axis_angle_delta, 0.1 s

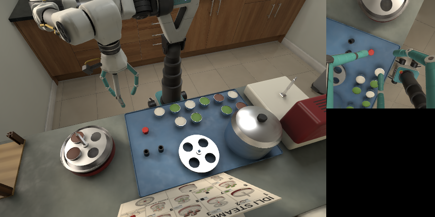R 456 -410 243, 0 -1 -100, -97 25 -1, 64, tips 0 -38 199, 33 19 199, -33 19 200. Base. Camera 922 -424 734, -58 21 -79, 36 93 -1

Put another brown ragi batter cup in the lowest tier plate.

position: -0.1 7.2 -2.1; rotation: 0.19 0.11 0.97 2.6; gripper: 6.5; thumb: 0.0 0.0 0.0; index: 0.0 0.0 0.0; middle: -0.1 0.0 0.0
base: 0.0 0.0 0.0
